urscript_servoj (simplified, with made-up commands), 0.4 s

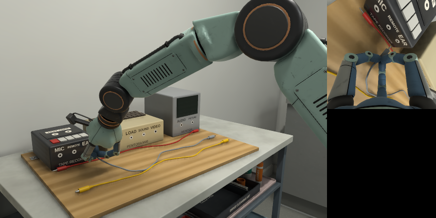R joints -20 23 85 -30 30 109, 643 179 936, 58 0 -81, 31 -93 22, 2, tips 0 -11 133, 6 3 130, -7 6 134. Torso joints 136. Base. Camera -69 505 1256, 76 -61 -24, -63 -78 0
servoj([-0.3518, 0.3980, 1.4788, -0.5313, 0.5316, 1.8940])
rq_move(252)
set_thumb([0.000, -0.011, 0.133])
set_index([0.006, 0.003, 0.130])
set_middle([-0.007, 0.006, 0.134])
set_torso([0.136])
set_base([0.000, 0.000, 0.0000])

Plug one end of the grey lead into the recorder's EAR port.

servoj([-0.3405, 0.4288, 1.4147, -0.4929, 0.5554, 1.8447])
rq_move(255)
set_thumb([0.000, -0.006, 0.130])
set_index([0.004, 0.003, 0.129])
set_middle([0.000, 0.000, 0.128])
set_base([0.000, 0.000, -0.0001])
